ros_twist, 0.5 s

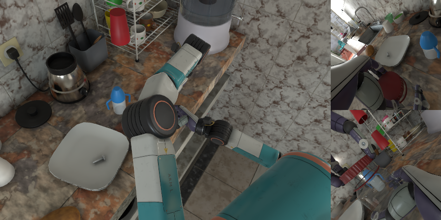R 583 100 70, 3 99 -17, 100 -3 0, 74, tips 15 5 123, 21 96 121, 4 91 123, -12 94 121, -28 90 104. L 582 96 167, 0 -3 -100, 40 -91 3, 62, tips 15 -8 123, 22 -86 123, 4 -85 123, -13 -77 120, -27 -80 107. Camera 3 248 886, 60 -16 -79, -22 -97 4

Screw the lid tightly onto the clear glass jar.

right_twist: {linear: {x: 0.000, y: 0.000, z: 0.000}, angular: {x: 0.00, y: 0.00, z: 0.02}}
right_gripper: {position: 0.059}
right_thumb: {thumb_x: 0.000, thumb_y: 0.000, thumb_z: 0.000}
right_index: {index_x: 0.000, index_y: 0.000, index_z: 0.000}
right_middle: {middle_x: 0.000, middle_y: 0.000, middle_z: 0.000}
right_ring: {ring_x: 0.000, ring_y: 0.000, ring_z: 0.000}
right_little: {little_x: 0.001, little_y: 0.002, little_z: -0.001}
left_twist: {linear: {x: 0.000, y: 0.000, z: -0.026}, angular: {x: -0.01, y: -0.01, z: -0.13}}
left_gripper: {position: 0.048}
left_thumb: {thumb_x: 0.002, thumb_y: 0.000, thumb_z: 0.000}
left_index: {index_x: -0.001, index_y: 0.002, index_z: 0.000}
left_middle: {middle_x: 0.000, middle_y: 0.000, middle_z: 0.000}
left_ring: {ring_x: 0.000, ring_y: 0.000, ring_z: 0.000}
left_little: {little_x: 0.000, little_y: 0.000, little_z: 0.000}
